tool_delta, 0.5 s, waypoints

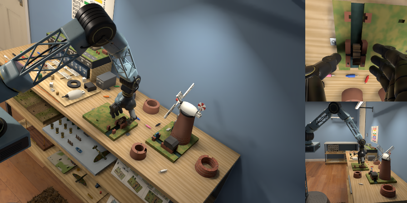R 19 1030 1227, -1 100 10, -78 -7 63, 71, tips 0 -48 176, 30 46 178, 0 46 178, -30 46 178. Base. Camera 1106, 11 58 80, 98 -18 0

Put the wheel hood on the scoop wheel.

R498505484500500500502t500499500i500500500m500501500r500500500
